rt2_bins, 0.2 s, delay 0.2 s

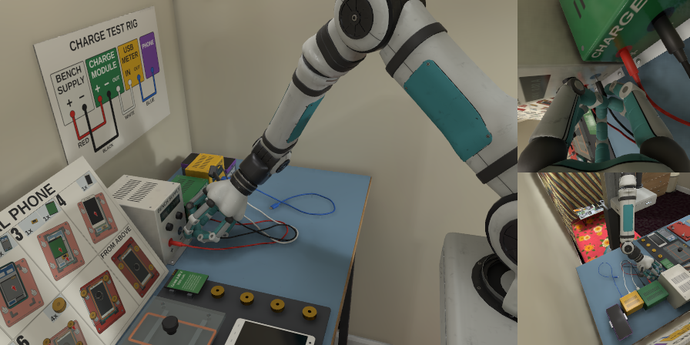R 690 -172 43, 61 43 -67, -79 21 -58, 0, tips 0 -1 128, 14 -3 148, 9 9 132, -9 6 132, -18 -6 147. Base. Camera 272 520 647, 30 -81 -50, -94 -33 -4

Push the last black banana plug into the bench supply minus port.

0 129 127 128 128 128 127 255 128 128 128 128 128 128 128 128 128 128 128 128 128 128 128 128 128 128
